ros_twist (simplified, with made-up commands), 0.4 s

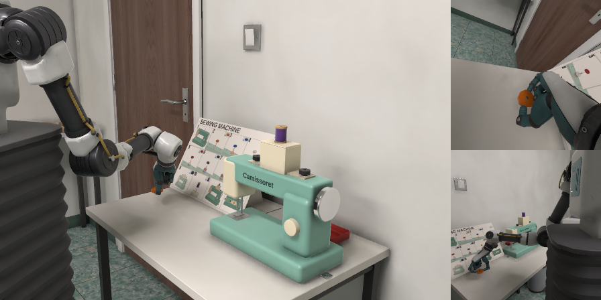R 524 -199 43, -6 12 -99, 89 46 0, 22, tips 17 21 107, 17 72 107, 6 45 63, -10 42 56, -22 42 51. Base. Camera -773 -856 559, 93 29 -24, 30 -95 1

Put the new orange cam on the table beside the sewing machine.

twist: {linear: {x: -0.105, y: -0.037, z: 0.048}, angular: {x: 0.00, y: 0.04, z: 0.05}}
gripper: {position: 0.007}
thumb: {thumb_x: 0.000, thumb_y: 0.000, thumb_z: 0.000}
index: {index_x: 0.000, index_y: 0.000, index_z: 0.000}
middle: {middle_x: 0.000, middle_y: 0.000, middle_z: 0.000}
ring: {ring_x: 0.000, ring_y: 0.000, ring_z: 0.000}
little: {little_x: 0.000, little_y: 0.000, little_z: 0.000}
cmd_vel: {linear: {x: 0.000, y: 0.000}, angular: {z: 0.000}}
